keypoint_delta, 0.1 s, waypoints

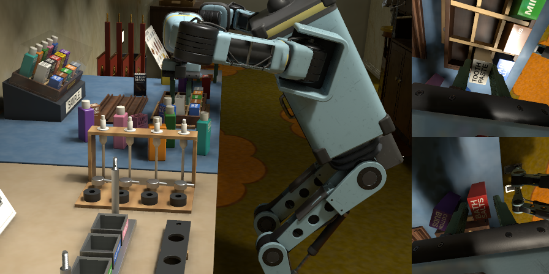R 22 457 2058, -1 100 1, 100 1 -2, 48. L -58 450 1724, -1 100 0, 100 1 -4, 34. Base. Camera 525, 1 31 95, 100 -4 0

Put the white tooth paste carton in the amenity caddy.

R500499500525501500474500501 L500501499506500501494500502 B500500500
